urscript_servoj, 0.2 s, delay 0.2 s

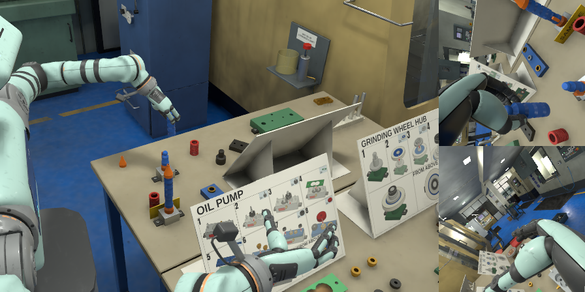R joints -3 76 30 123 83 -42 118, 454 -357 1327, 58 81 -7, 81 -59 -7, 81, tips 13 -10 103, 18 89 104, 3 90 105. L joints 17 75 -8 110 99 -66 -27, 473 370 1068, 40 23 -89, -47 88 1, 17, tips 13 -23 104, 20 -53 105, 4 -53 105. Torso joints 338. Base. Camera 149 -716 1788, 34 74 -59, 92 -38 6
servoj([-0.0440, 1.3200, 0.5320, 2.1484, 1.4533, -0.7281, 2.0611]) # right
rq_move(0) # right
set_thumb([0.013, -0.010, 0.103]) # right
set_index([0.018, 0.089, 0.104]) # right
set_middle([0.003, 0.090, 0.105]) # right
servoj([0.2988, 1.3070, -0.1480, 1.9229, 1.7260, -1.1433, -0.4727]) # left
rq_move(201) # left
set_thumb([0.013, -0.023, 0.104]) # left
set_index([0.020, -0.053, 0.105]) # left
set_middle([0.004, -0.053, 0.105]) # left
set_torso([0.338])
set_base([0.000, 0.000, 0.0000])

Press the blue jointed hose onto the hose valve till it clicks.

servoj([-0.0424, 1.3207, 0.5293, 2.1480, 1.4506, -0.7281, 2.0635]) # right
servoj([0.2138, 1.3207, -0.1350, 2.0682, 1.6520, -1.1006, -0.3857]) # left
rq_move(248) # left
set_thumb([0.015, -0.047, 0.095]) # left
set_index([0.018, -0.042, 0.101]) # left
set_middle([0.004, -0.040, 0.099]) # left
set_base([0.000, 0.000, 0.0001])
